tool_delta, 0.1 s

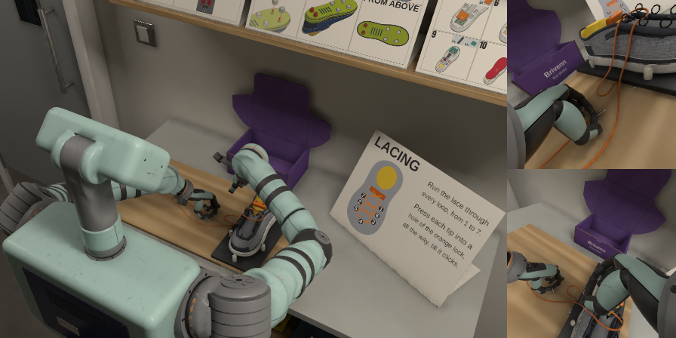R -53 988 1053, -45 89 -1, 45 24 86, 3, tips 14 28 90, 15 51 92, 6 37 62. L -131 1140 1089, 21 94 -28, -79 0 -61, 0, tips 15 -31 90, 16 -44 91, 5 -36 59. Base. Camera 1150, 0 65 76, 100 0 0

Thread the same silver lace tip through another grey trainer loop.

R500500500t500500500i501500500m500500500 L502500492500500500500t500496498i501505498m500500497 B500500500
